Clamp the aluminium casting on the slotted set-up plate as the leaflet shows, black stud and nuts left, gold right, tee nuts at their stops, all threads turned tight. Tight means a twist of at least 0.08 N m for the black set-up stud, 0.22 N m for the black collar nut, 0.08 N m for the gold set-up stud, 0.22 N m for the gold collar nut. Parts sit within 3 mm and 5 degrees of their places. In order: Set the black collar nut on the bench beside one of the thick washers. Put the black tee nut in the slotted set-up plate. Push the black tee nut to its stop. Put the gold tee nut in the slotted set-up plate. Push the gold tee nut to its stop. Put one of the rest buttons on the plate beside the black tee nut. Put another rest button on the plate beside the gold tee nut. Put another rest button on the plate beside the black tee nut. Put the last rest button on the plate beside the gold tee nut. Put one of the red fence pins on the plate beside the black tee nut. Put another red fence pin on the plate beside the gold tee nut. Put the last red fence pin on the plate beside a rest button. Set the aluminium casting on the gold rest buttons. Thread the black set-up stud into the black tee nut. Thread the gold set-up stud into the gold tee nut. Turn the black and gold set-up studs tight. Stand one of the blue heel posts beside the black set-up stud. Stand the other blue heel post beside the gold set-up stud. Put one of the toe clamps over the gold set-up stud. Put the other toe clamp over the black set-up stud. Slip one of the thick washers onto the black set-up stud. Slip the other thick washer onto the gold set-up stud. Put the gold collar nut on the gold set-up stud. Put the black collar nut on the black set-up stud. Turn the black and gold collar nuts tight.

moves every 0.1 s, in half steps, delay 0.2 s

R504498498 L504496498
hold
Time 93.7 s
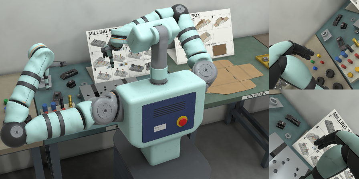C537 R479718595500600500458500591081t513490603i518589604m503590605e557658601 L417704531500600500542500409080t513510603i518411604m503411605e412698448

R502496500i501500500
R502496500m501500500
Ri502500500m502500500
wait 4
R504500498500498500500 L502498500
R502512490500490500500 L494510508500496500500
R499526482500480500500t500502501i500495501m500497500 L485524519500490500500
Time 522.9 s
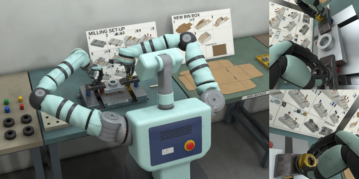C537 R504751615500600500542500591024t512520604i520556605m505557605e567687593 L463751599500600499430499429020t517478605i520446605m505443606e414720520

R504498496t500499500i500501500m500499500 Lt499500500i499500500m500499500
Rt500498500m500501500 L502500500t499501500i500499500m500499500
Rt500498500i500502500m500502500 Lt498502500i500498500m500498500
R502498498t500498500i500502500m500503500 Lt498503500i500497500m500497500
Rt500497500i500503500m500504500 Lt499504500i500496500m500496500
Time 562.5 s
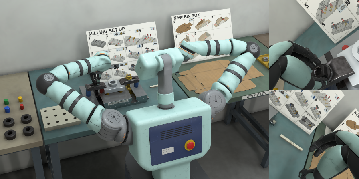C537 R561734603500600500485500599038t513514604i520564605m505565605e640691582 L462752599500600500554500416025t513481605i520444606m505444606e421705526

Lt501482495i499507497m500507496
Lt502472491i498511496m500511495
Lt503471490i498513496m499513494
L502498498i498513496m499515494
hold
hold
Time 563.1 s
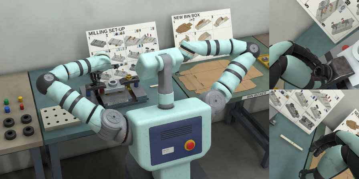C537 R561734604500600500485500599038t513514604i520564605m505565605e640691582 L462752599500600500554500416022t513479605i520446605m505444606e421705526

hold
L500498498500506500500
L500500498500516500500
L500500498500524500500
L500502498500526500500
L502502498500526500500
L502502500500528500500t498472490m500513494
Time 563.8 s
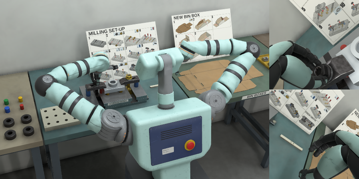C537 R561734603500600500485500599038t513514604i521564605m505565605e640691582 L462752599500600500545500411021t515480605i520446605m504445606e420706524

L502502500500528500500
L502502500498528500500
L500502500498528500500t496472490
L500502498500526498500
L500502498500520500500
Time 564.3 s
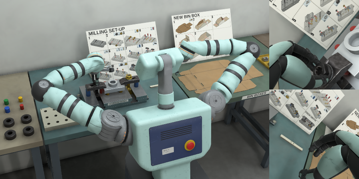C537 R561734603500600500485500599038t513514604i520564605m505565605e640691583 L462752599500600500522500402021t517480605i519445605m504446606e417709520

L500502498500512500500t494472490
hold
hold
L500498498500500500500t492472489m501512494
hold
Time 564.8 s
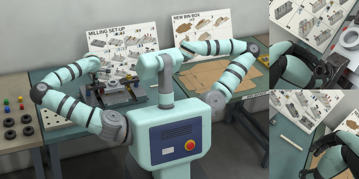C537 R561734604500600500485500599038t513514604i521564605m505565605e640691583 L462752600500600501509501400021t518480605i519445605m504446606e416711518

hold
Lt491472489
L500498498500500500500
hold
Lt491473489
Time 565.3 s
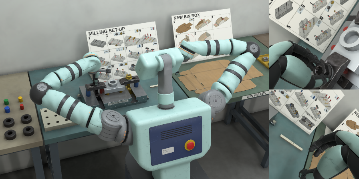C537 R561734604500600500485500599038t513514604i521564605m505565605e640691582 L462752599500600501510501400021t517480605i520445606m505445606e416711518

hold
Lt493474490i499513496
Lt495487497i500506499m500506498
Lt501500500i499500500m500499500
Lt501501500i499499500
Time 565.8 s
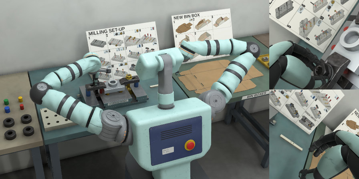C537 R561734604500600500485500599038t513514604i520564605m505565605e640691582 L462751599500600501510501401022t515480605i520445606m505445606e416711518

L500498498t500501500i500499500m500498500
Lt500501500i500498500m500497500
Lt499503500i500497500m500496500
Lt498507499i500491499m500491499
Lt497507499i500493499
Lt497502500m501495500
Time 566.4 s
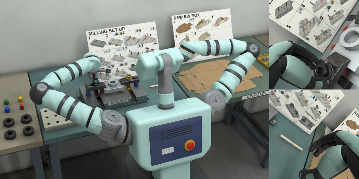C537 R561734604500600500485500599038t513514604i521564605m505565605e640691582 L462752599500600501510501400029t516484605i520441606m505441606e416711518

Li500499500
Lt499498500
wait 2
L504498498500490500500
L504498500500478500500
L504498500500472500500
